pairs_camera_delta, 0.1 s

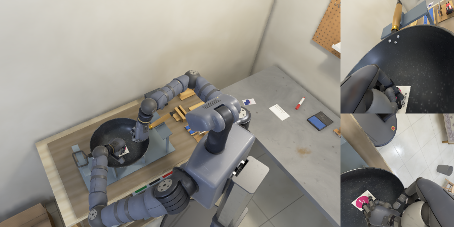R -181 105 1390, -68 22 70, 34 94 4, 4, tips 15 33 124, 16 60 125, 6 44 74, -10 40 66, -21 40 59. L -260 207 1547, 6 49 87, -44 79 -42, 0, tips 21 -44 80, 17 -48 124, 6 -44 74, -10 -40 66, -22 -39 60. Base. Camera 1478, 2 -62 -78

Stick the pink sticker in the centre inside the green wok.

R: position x=+0 y=+0 z=+0 grip=+1 thumb thumb_x=+0 thumb_y=+0 thumb_z=+0 index index_x=-1 index_y=+1 index_z=+1 middle middle_x=+0 middle_y=+0 middle_z=+0 ring ring_x=+0 ring_y=+0 ring_z=+0 little little_x=-1 little_y=+0 little_z=+0 | L: position x=+0 y=+3 z=+3 rotation rx=+0.0 ry=+0.1 rz=+0.0 thumb thumb_x=+0 thumb_y=+0 thumb_z=+0 index index_x=+0 index_y=+0 index_z=+0 middle middle_x=+0 middle_y=+0 middle_z=+0 ring ring_x=+0 ring_y=+0 ring_z=+0 little little_x=+0 little_y=+0 little_z=+1 | base forward=+0 left=+0 turn_left=+0.0
